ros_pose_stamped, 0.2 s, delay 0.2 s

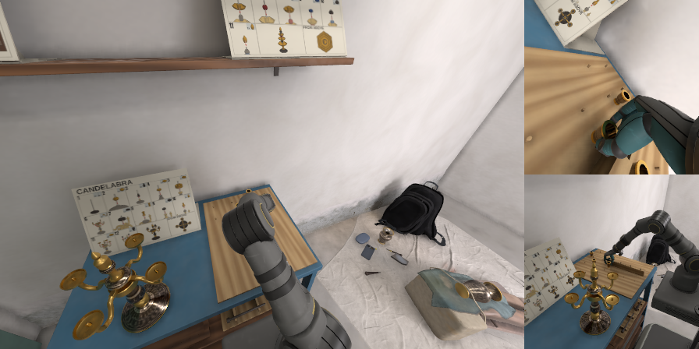R 558 -13 40, 0 0 -100, 97 26 0, 14, tips 13 20 104, 13 55 105, 5 36 62. Base. Camera 22 128 708, 76 -29 -59, -36 -93 0
pose: {position: {x: 0.5577, y: -0.0129, z: 0.0397}, orientation: {x: -0.609, y: -0.793, z: 0.001, w: 0.002}}
gripper: {position: 0.0136}
thumb: {thumb_x: 0.0129, thumb_y: 0.0197, thumb_z: 0.1043}
index: {index_x: 0.0129, index_y: 0.0554, index_z: 0.1053}
middle: {middle_x: 0.0054, middle_y: 0.0364, middle_z: 0.0615}
base: {forward: 0.0000, left: 0.0000, turn_left: 0.000}

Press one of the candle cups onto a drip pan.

pose: {position: {x: 0.5423, y: 0.0098, z: 0.0825}, orientation: {x: -0.569, y: -0.822, z: 0.002, w: 0.002}}
gripper: {position: 0.0000}
thumb: {thumb_x: 0.0154, thumb_y: 0.0462, thumb_z: 0.0953}
index: {index_x: 0.0171, index_y: 0.0295, index_z: 0.0944}
middle: {middle_x: 0.0054, middle_y: 0.0365, middle_z: 0.0574}
base: {forward: 0.0001, left: -0.0003, turn_left: 0.000}
